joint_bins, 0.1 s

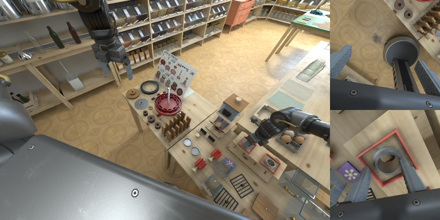R joints 76 36 -114 71 -56 -1 -90, 555 -364 122, 0 0 -100, 61 -79 0, 51. L joints 137 45 -129 112 -75 28 150, 476 359 508, 0 0 -100, 0 -100 0, 110. Torso joints 924. Base. Camera 126 22 832, 57 20 -80, 33 -95 0

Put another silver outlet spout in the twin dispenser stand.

126 134 131 148 130 116 140 118 126 126 128 125 128 128 127 255 128 128 128 128
